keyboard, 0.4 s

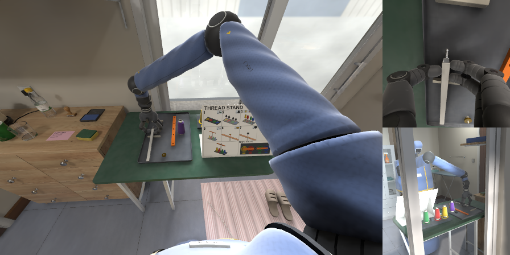R -264 619 625, 0 100 -1, 100 1 9, 14, tips 0 -20 159, 15 16 161, -15 16 160. Base. Camera 637, 0 68 73, 100 0 0

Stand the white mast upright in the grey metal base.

> r7 x14 thumb 0 6 -2 index 0 -5 -2 middle 0 -4 -1
